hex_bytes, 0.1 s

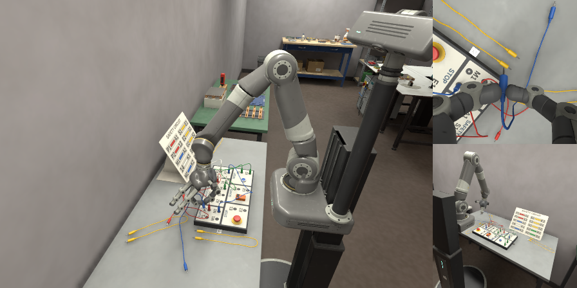R -39 799 833, -1 99 -14, -90 -7 -42, 4, tips 0 -16 159, 30 126 156, 0 11 161, -30 126 155. Base. Camera 1844, 1 51 86, 100 -2 0

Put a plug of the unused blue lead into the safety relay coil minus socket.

7AC79F7E57F77868BAFFF800800800800800800800800800800800800800800800
